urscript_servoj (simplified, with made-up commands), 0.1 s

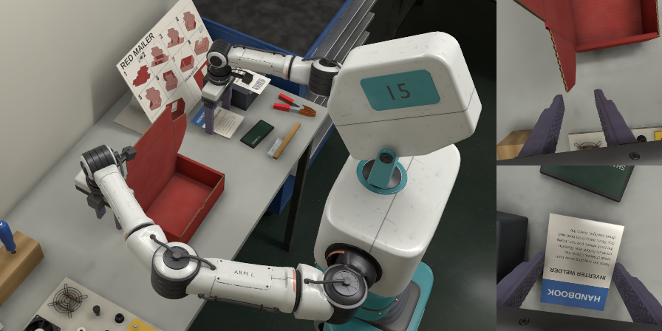R joints 73 28 -70 40 71 -86 8, 620 -338 15, 0 0 -100, -3 100 0, 100. L joints 96 26 -96 58 -81 83 -60, 625 193 154, 9 -11 -99, -100 2 -9, 45. Torso joints 393. Base. Camera -9 868 1477, 25 -58 -78, -89 -46 6
right: servoj([1.2731, 0.4908, -1.2166, 0.6966, 1.2445, -1.5019, 0.1394])
right: rq_move(56)
left: servoj([1.6761, 0.4554, -1.6670, 1.0082, -1.4188, 1.4493, -1.0480])
left: rq_move(165)
set_torso([0.393])
set_base([0.000, 0.000, 0.0000])

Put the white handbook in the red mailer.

right: servoj([1.3514, 0.5300, -1.2672, 0.7809, 1.3038, -1.5662, 0.1914])
right: rq_move(64)
left: servoj([1.6769, 0.4559, -1.6667, 1.0085, -1.4184, 1.4501, -1.0481])
set_base([0.000, 0.000, -0.0002])
